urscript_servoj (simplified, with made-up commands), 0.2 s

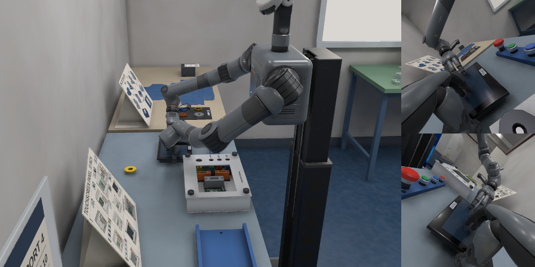R joints 18 61 -28 56 123 -86 -114, 434 -445 37, 2 27 -96, 3 96 27, 63, tips 17 7 123, 27 87 124, 6 87 124, -13 40 66. L joints 50 3 -76 66 82 -30 -40, 441 -261 36, -2 -27 -96, 4 96 -27, 64, tips 17 -7 123, 27 -87 124, 6 -87 124, -13 -40 67. Torso joints 762. Base. Camera 451 1497 928, -7 -91 -41, -100 7 1
right: servoj([0.3227, 1.0662, -0.4958, 0.9750, 2.1495, -1.4947, -1.9964])
right: rq_move(87)
right: set_thumb([0.017, 0.007, 0.123])
right: set_index([0.027, 0.087, 0.124])
right: set_middle([0.006, 0.087, 0.124])
right: set_ring([-0.013, 0.040, 0.066])
left: servoj([0.8794, 0.0525, -1.3204, 1.1517, 1.4359, -0.5242, -0.6984])
left: rq_move(86)
left: set_thumb([0.017, -0.007, 0.123])
left: set_index([0.027, -0.087, 0.124])
left: set_middle([0.006, -0.087, 0.124])
left: set_ring([-0.013, -0.040, 0.067])
set_torso([0.762])
set_base([0.000, 0.000, 0.0000])

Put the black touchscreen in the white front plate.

right: servoj([0.3086, 1.0693, -0.4949, 1.0098, 2.1495, -1.4738, -1.9805])
right: set_ring([-0.013, 0.041, 0.066])
left: servoj([0.8865, 0.0229, -1.3166, 1.1155, 1.4415, -0.5256, -0.7076])
left: set_thumb([0.017, -0.008, 0.123])
left: set_ring([-0.013, -0.040, 0.066])
set_base([0.000, 0.000, -0.0001])
